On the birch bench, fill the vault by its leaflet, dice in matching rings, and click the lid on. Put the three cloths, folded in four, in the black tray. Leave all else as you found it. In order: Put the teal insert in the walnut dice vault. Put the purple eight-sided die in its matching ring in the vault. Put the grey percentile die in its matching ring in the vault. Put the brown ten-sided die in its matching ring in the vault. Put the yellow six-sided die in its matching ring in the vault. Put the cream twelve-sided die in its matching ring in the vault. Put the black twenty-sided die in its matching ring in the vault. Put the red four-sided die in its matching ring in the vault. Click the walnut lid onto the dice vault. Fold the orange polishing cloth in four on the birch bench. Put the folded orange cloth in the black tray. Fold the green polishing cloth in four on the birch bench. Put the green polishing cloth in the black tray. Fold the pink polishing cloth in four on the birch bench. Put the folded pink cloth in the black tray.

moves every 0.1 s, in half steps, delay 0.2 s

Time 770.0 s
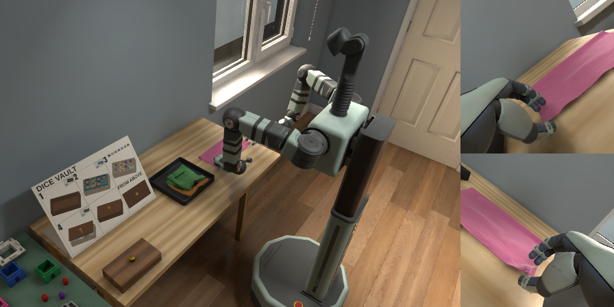C538 R550793652458590488418468547027t513520604i520559605m505559605r492534555e610698669 L513793599496590543572532439027t513480604i520441605m505441605r491467555e520694552

R509492489500498493500 L509492491493502497500
R508490490500498493500 L509490491493502497500
R506488491501496494500 L508490490493502497500
R506486491501496494500 L506488491494502499500
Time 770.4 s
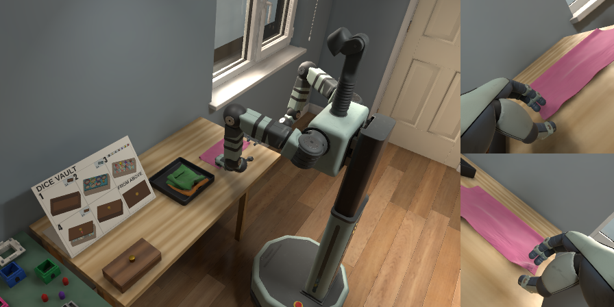C538 R552792651463592488416472546027t513520604i520559605m505559605r492534555e610694668 L515792597499592539571528436027t513480604i520441605m505441605r491467555e520690552

R504488492501496494500 L504486492494504499500
R501488492501496494500 L503486493494506499500
R501486492502494496500 L500486493496506501500
R498484494502494496500 L498486494496506501500
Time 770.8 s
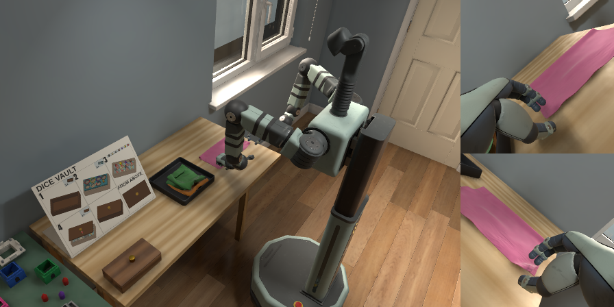C538 R552790649467594487413476544027t513520604i520559605m505559605r492534555e610690668 L516790596501594535570524433027t513480604i520441605m505441605r491467555e521686551

R498486494502494496500 L498486494496506501500
R497486492503494498500 L498486494496506501500
R499486491502494496500 L498486494498506501500
R498486494502494496500 L499486496498506501500
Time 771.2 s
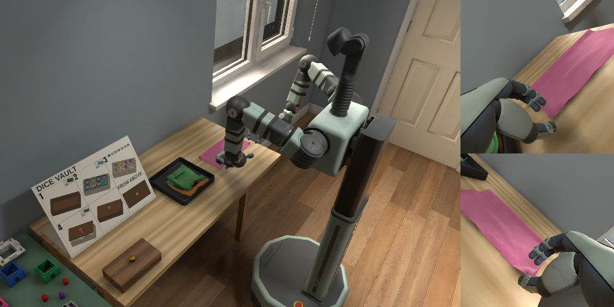C538 R552787648470595488411477540027t513520604i520559605m505559605r492534555e609685666 L515787595502595531567522429027t513480604i520441605m505441605r491467555e522681551

R499488496502494499500 L498488497497504500500
R499492496502496499500 L499492496497504500500
R500496497 L500494497498502501500
hold
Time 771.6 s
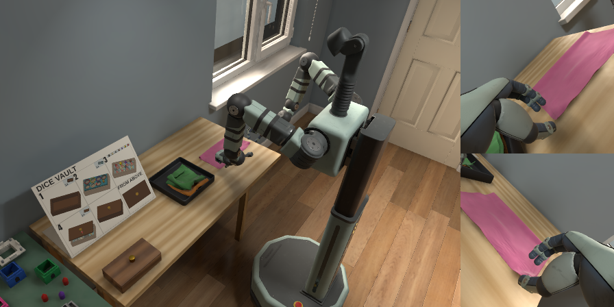C538 R552785647473595488409479536027t513520604i520559605m505559605r492534555e609681665 L515785594503596529564521426027t513480604i520441605m505441605r491467555e523678550

hold
hold
R498498497500496500500t500496500i500504500m500503500 L499496496500502500500t500503500i500497500m500497500
R493496493502492499500t500493500i500507500m500507500 L495494493498506501500t500507500i500493500m500494500
R488494489503490498500t500492500i500508500m500508500 L493490490498508501500m500494500
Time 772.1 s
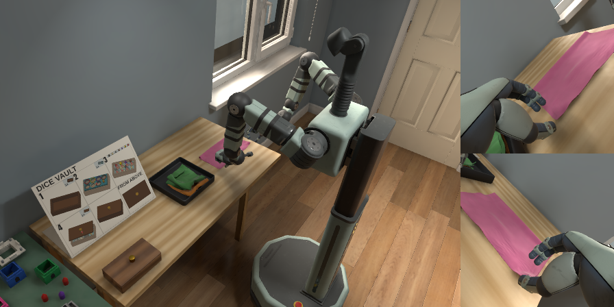C538 R551784647473596488409479535027t513520604i520559605m505559605r492534555e609681664 L515784594503596529564521426027t513480604i520441605m505441605r491467555e523677550

R485494486503486498500 L492488489497510502500
R485496486503484498500 L491486487497510502500
R485496486502484496500 L491486487497510502500
R484494487502486496500 L491486487498510501500
